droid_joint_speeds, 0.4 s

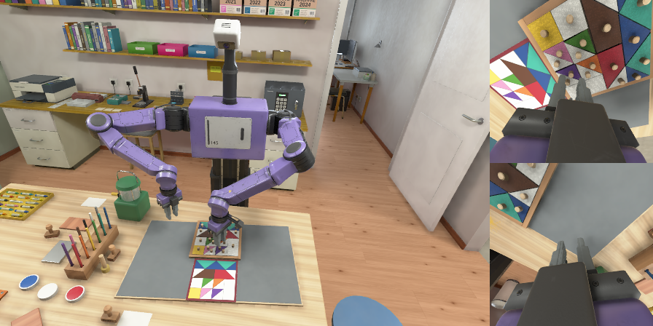R joints 100 71 44 140 -96 -77 49, 293 -235 116, 0 0 -100, 72 -69 0, 23. L joints 92 9 56 97 -75 -66 -18, 394 -14 75, 0 -1 -100, -81 58 -1, 23. Torso joints 804. Base. Camera 1161 67 907, -86 1 -51, -1 100 4

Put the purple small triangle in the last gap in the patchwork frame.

[0.00, 0.00, 0.00, 0.00, 0.00, 0.00, 0.00, 0.33, 0.02, 0.03, -0.01, 0.05, -0.01, 0.01, 0.02, 0.33, 0.000, 0.000, 0.000, 0.000]
